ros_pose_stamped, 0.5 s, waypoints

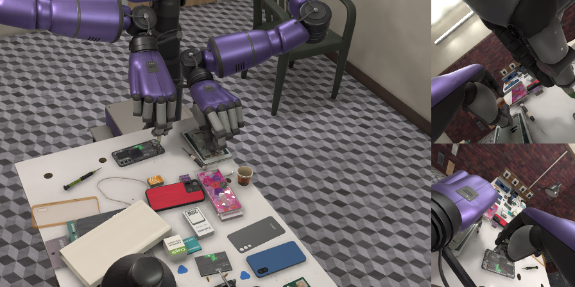R 625 -306 100, 10 -7 -99, 99 -12 11, 0, tips 28 70 217, 42 92 220, 10 90 219, -18 75 98, -39 73 89. L 764 -168 59, 62 -6 -78, -78 7 -62, 12, tips 29 -54 196, 30 -110 198, 11 -76 130, -17 -70 116, -37 -69 104. Camera 1810 -852 1126, -65 42 -64, 48 87 8
right_pose: {position: {x: 0.6254, y: -0.3061, z: 0.1002}, orientation: {x: 0.747, y: 0.662, z: 0.015, w: 0.057}}
right_gripper: {position: 0.0000}
right_thumb: {thumb_x: 0.0276, thumb_y: 0.0700, thumb_z: 0.2171}
right_index: {index_x: 0.0418, index_y: 0.0916, index_z: 0.2195}
right_middle: {middle_x: 0.0103, middle_y: 0.0903, middle_z: 0.2188}
right_ring: {ring_x: -0.0175, ring_y: 0.0753, ring_z: 0.0976}
right_little: {little_x: -0.0387, little_y: 0.0729, little_z: 0.0892}
left_pose: {position: {x: 0.7642, y: -0.1681, z: 0.0588}, orientation: {x: -0.635, y: 0.699, z: -0.243, w: 0.221}}
left_gripper: {position: 0.0123}
left_thumb: {thumb_x: 0.0291, thumb_y: -0.0543, thumb_z: 0.1958}
left_index: {index_x: 0.0302, index_y: -0.1096, index_z: 0.1979}
left_middle: {middle_x: 0.0110, middle_y: -0.0760, middle_z: 0.1299}
left_ring: {ring_x: -0.0172, ring_y: -0.0705, ring_z: 0.1156}
left_little: {little_x: -0.0371, little_y: -0.0685, little_z: 0.1040}

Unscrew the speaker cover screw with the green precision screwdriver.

right_pose: {position: {x: 0.6224, y: -0.3103, z: 0.0972}, orientation: {x: 0.523, y: 0.851, z: 0.036, w: 0.039}}
right_thumb: {thumb_x: 0.0276, thumb_y: 0.0796, thumb_z: 0.2142}
right_index: {index_x: 0.0400, index_y: 0.0856, index_z: 0.2174}
right_middle: {middle_x: 0.0102, middle_y: 0.0860, middle_z: 0.2171}
right_ring: {ring_x: -0.0182, ring_y: 0.0753, ring_z: 0.0975}
right_little: {little_x: -0.0378, little_y: 0.0728, little_z: 0.0894}
left_pose: {position: {x: 0.7643, y: -0.1682, z: 0.0589}, orientation: {x: -0.636, y: 0.699, z: -0.243, w: 0.221}}
left_gripper: {position: 0.0121}
left_thumb: {thumb_x: 0.0293, thumb_y: -0.0540, thumb_z: 0.1958}
left_index: {index_x: 0.0301, index_y: -0.1092, index_z: 0.1978}
left_middle: {middle_x: 0.0110, middle_y: -0.0763, middle_z: 0.1303}
left_ring: {ring_x: -0.0173, ring_y: -0.0706, ring_z: 0.1158}
left_little: {little_x: -0.0373, little_y: -0.0683, little_z: 0.1032}
